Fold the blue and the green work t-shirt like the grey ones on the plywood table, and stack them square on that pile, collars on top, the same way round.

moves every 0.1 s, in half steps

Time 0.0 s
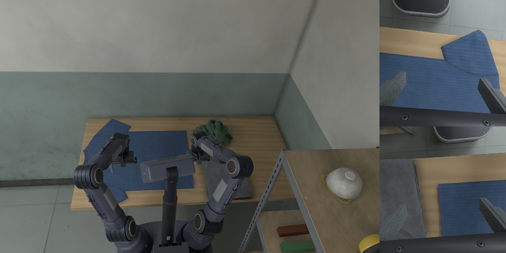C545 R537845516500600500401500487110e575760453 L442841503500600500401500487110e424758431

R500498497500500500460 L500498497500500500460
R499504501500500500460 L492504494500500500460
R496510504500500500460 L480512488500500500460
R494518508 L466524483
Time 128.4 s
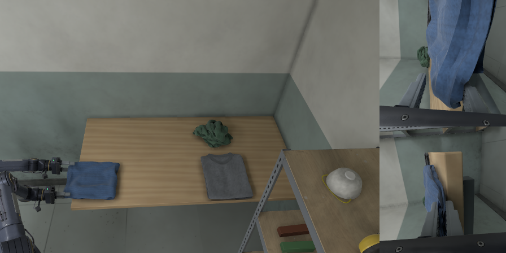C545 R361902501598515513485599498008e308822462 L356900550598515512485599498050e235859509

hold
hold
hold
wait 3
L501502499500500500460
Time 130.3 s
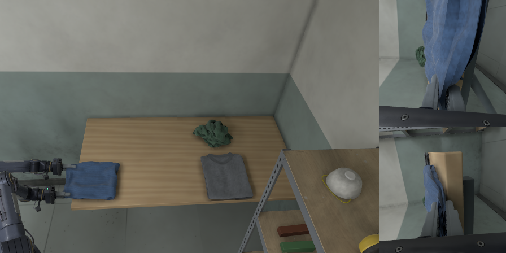C545 R361902501598515513485599498008e308822462 L357902551598515512485599498010e237860509

L500498497500500500495
L500498497501500499495
hold
hold
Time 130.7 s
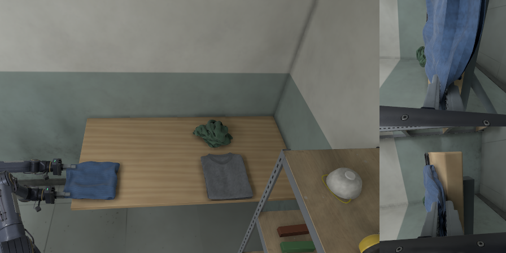C545 R361902501598515513485599498008e308822462 L357902551598515512485599498007e236861509

hold
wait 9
R499484499500500503500 L497486497499500504500
R497470497500500506500 L494470497498500507500
R496456496500500511500 L494454497500500511500
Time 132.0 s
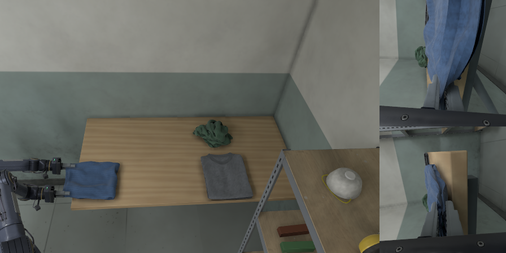C545 R361900501598516513484599498008e309818461 L356901551598517512483599498007e235857510

R497446497498500516500 L494446497500500514500
R499438499498500518500 L497438497498500518500
R500432497497502520500 L501432496497500523500
R506430497497502523500 L507430496495500524500
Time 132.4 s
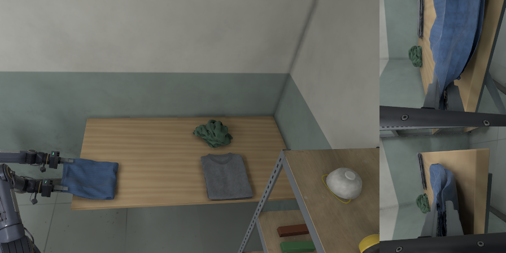C545 R360889501595528513472596497008e314801457 L355889551595528512472596496007e236835513

R511430497497500525500 L509430497497500525500
R516432499497500525500 L513432499498500527500
R518432499497500528500 L518430499497500528500
R521434499497500528500 L523432500497500528500
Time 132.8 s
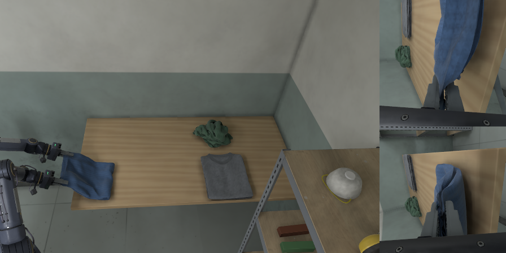C545 R363873501587548511453588494008e327782449 L358873551587548511452588493007e249805508

R525436498497500528500 L525436500497500528500
R527444499497500528500 L525444500497500528500
R525452500497500525500 L525448500497500525500
R521464499497500520500 L521460499498500521500
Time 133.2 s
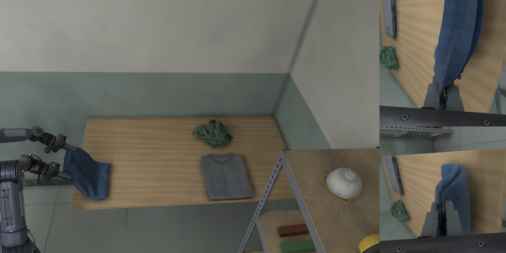C545 R369861501576564510436576492008e341770440 L363861551576564510436576492007e267788498

R516472499498500516500 L514472500498500516500
R508484500 L507486499500500508500
hold
hold
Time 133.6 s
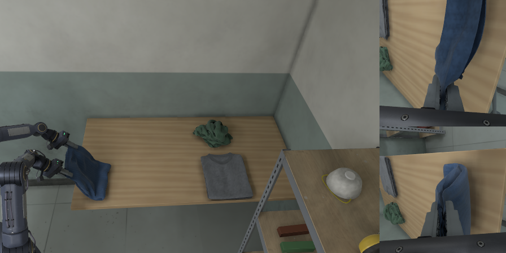C545 R371857502571570509431572491008e346768437 L365857551571570509430571491007e273785495

hold
hold
hold
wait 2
R500492497498500507500 L500492497499500504500
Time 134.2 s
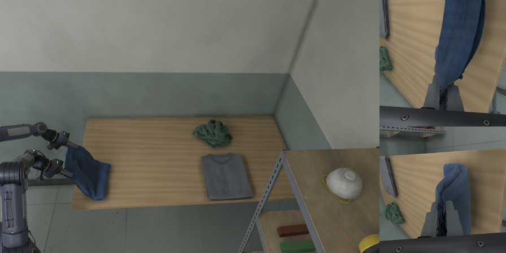C545 R371857502571570509431572491008e346768437 L365857551571570509430571491007e272785495

R500486497498500513500 L501486499498500510500
R503478497500500517500 L503478497498500516500
R503474497498500521500 L503474497497500520500
R503470497497500525500 L503468497497500523500
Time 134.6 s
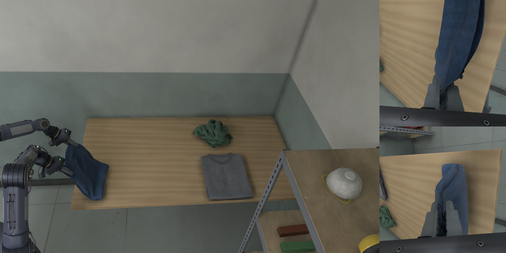C545 R371852502561579508422562490008e352765433 L366852551562578508422562490007e278783491

R504468499497500525500 L501468499497500525500
R504468499495500524500 L501468499497500525500
R503470497497500523500 L501470499497500523500
R500478497498500518500 L500478497498500518500
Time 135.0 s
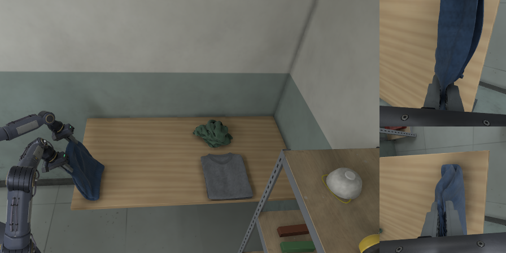C545 R372846502547588506413547489008e359763428 L366846552547588506413548489006e287785489

R500482497500500514500 L500482497500500514500
hold
R499494499500500503500
hold
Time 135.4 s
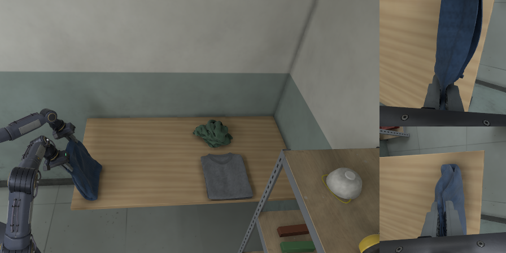C545 R372845502543590506410543489008e362763426 L366845551543590506411544489006e290786488

L499498499
hold
hold
R499500499
hold
R499500499
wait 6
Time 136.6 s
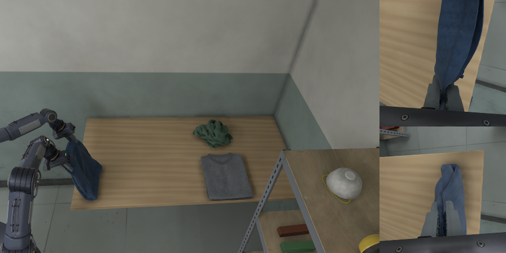C545 R372845502543590506411543489008e361763426 L366845552543590506411544489006e290786488

B501498500
B505492500
B511483500
B517474501
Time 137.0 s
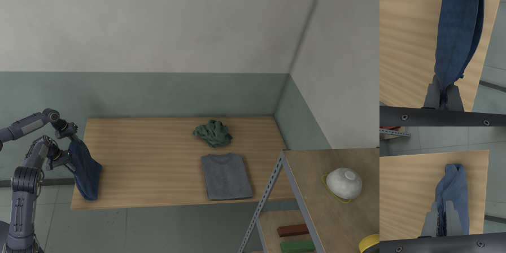C545 R377845503543590506411543489008e365763427 L371845552544590506411544489006e294786489

B522466501
B527459501
R499498496 B532452500
B534448501
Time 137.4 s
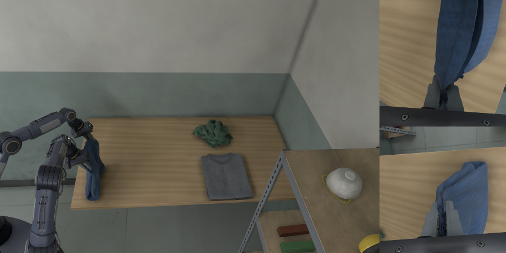C545 R399845506543590506411543488008e386763430 L393845556544590506411544488006e314786492

B535445501
B537443501
B538442501
B537443501
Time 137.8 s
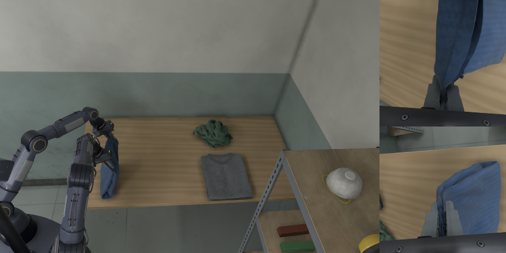C545 R428845511543590506411543488008e414763435 L422845561543590506411544488006e342786496

B534446500
B532451500
B528457501
B524463501
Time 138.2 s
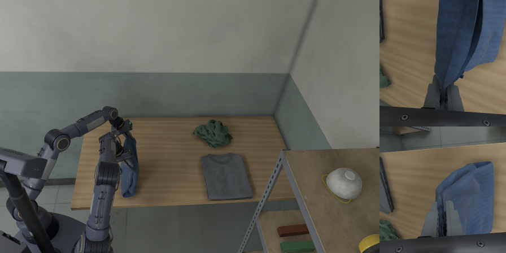C545 R451845514543590506411543488008e439763439 L445845564543590506411544488006e367786500

B519471501
B513480500
B507488500
hold
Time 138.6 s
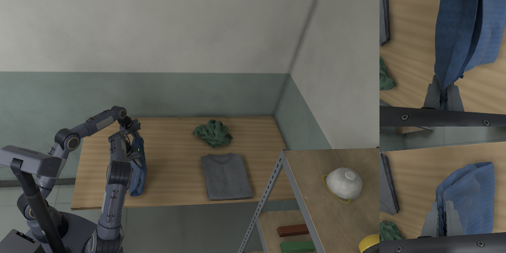C545 R460845516542590506410543488008e450763440 L454845566543590506411544488006e378786501

hold
hold
hold
hold
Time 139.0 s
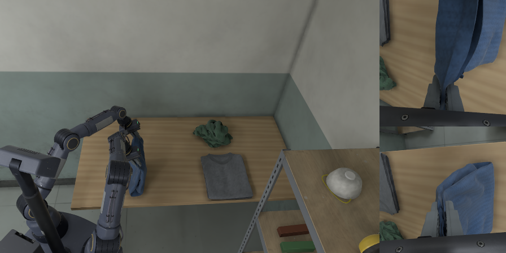C545 R460845516543590506411543488008e450763440 L454845566543590506411544488006e378786501

hold
hold
hold
hold
